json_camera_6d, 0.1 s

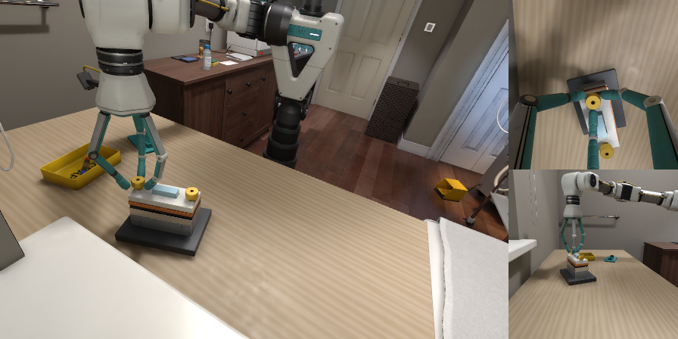R -221 20 493, -13 82 55, 78 -26 57, 29, tips 0 -21 200, 18 11 200, -18 10 200. Base. Camera 1214, 14 -82 -55
{"arm": {"position": [-0.221, 0.020, 0.493], "rotation": [-0.612, -0.506, 0.607, 0.779, -0.257, 0.572], "gripper": 0.029, "thumb": [0.000, -0.021, 0.200], "index": [0.018, 0.011, 0.200], "middle": [-0.018, 0.010, 0.200]}, "base": [0.000, 0.000, 0.000]}

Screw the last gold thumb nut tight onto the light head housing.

{"arm": {"position": [-0.221, 0.020, 0.493], "rotation": [-0.949, -0.267, 0.170, 0.288, -0.505, 0.814], "gripper": 0.030, "thumb": [0.000, -0.021, 0.200], "index": [0.018, 0.011, 0.200], "middle": [-0.018, 0.010, 0.200]}, "base": [0.000, 0.000, 0.000]}
